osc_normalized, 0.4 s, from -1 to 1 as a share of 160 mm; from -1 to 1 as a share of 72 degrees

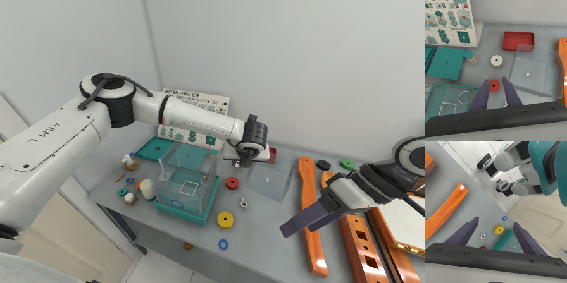R 378 -115 191, -20 41 -89, -55 70 44, 97. L 577 72 153, 49 12 -86, 26 -97 1, 36. Base. Head 20 38. Camera 151 29 586, 74 27 -62, 34 -94 0

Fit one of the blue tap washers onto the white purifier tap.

[-0.083, 0.299, -0.222, -0.006, 0.335, -0.281, -0.27, 0.000, 0.000, 0.000, 0.000, 0.000, 0.000, 0.44, 0.000, 0.000, 0.000, 0.000, 0.000]
